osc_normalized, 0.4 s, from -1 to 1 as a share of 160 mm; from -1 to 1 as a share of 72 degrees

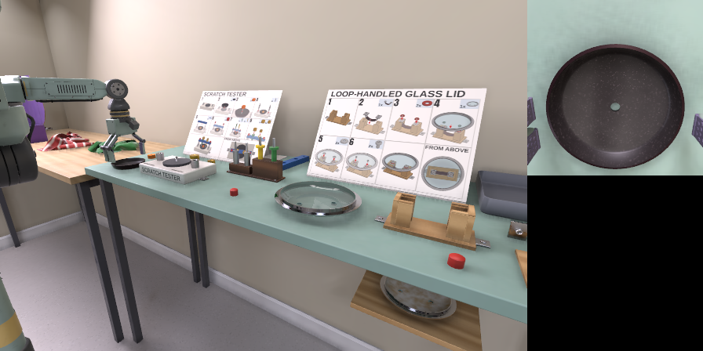R 681 156 32, 0 0 -100, 98 -17 0, 120. Base. Camera -68 -664 274, 89 33 -31, 34 -94 -2

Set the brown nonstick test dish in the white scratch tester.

[0.001, -0.004, -0.018, 0.000, 0.003, 0.002, -1.00, 0.000, 0.000, 0.000]
